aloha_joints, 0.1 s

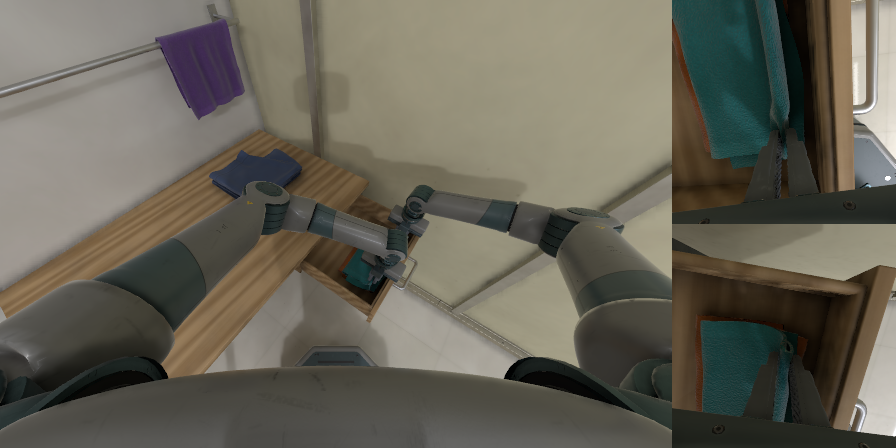R joints 58 40 -90 88 65 -65 -94, 596 -242 708, 5 7 -100, -55 -83 -8, 16. L joints 65 -6 -112 85 63 -75 68, 435 -135 707, 4 7 -100, -55 -83 -8, 8. Torso joints 766. Base. Head 0 54. Camera 129 -2 1481, 58 0 -82, 0 -100 0
[1.130, -0.110, -1.949, 1.481, 1.102, -1.312, 1.178, 0.06, 1.019, 0.694, -1.567, 1.537, 1.143, -1.133, -1.640, 0.12, 0.766, 0.000, 0.000, 0.000, 0.001, 0.951]

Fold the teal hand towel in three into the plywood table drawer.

[1.133, -0.100, -1.953, 1.488, 1.110, -1.282, 1.159, 0.16, 1.023, 0.686, -1.572, 1.530, 1.142, -1.158, -1.619, 0.16, 0.766, 0.000, 0.000, 0.000, 0.001, 0.950]
